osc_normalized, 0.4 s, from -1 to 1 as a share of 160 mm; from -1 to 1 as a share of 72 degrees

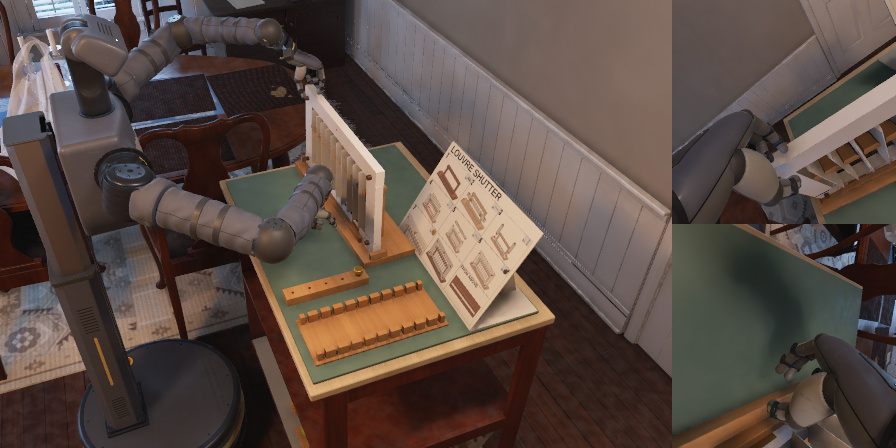R 555 -133 69, 57 2 -82, -58 72 -39, 33, tips 14 23 125, 23 71 125, 7 71 126, -10 41 66, -22 39 59. L 636 163 319, 3 0 -100, -100 0 -3, 19, tips 15 -23 124, 15 -71 126, 6 -43 74, -10 -40 66, -21 -39 59. Base. Camera 47 -1435 1191, 30 72 -63, 92 -39 -1

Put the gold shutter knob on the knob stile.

[0.028, -0.593, 0.057, -0.012, 0.208, -0.022, 0.31, 0.000, 0.000, 0.000, 0.000, 0.000, 0.000, 0.000, 0.000, 0.000, 0.000, 0.000, 0.000, 0.000, 0.000, 0.000, 0.000, 0.000, 0.000, 0.000, 0.000, 0.000, 0.59, 0.000, 0.000, 0.000, -0.006, 0.006, -0.003, 0.000, 0.000, 0.000, 0.000, 0.000, 0.000, 0.000, 0.000, 0.000, 0.000, 0.000, 0.000]
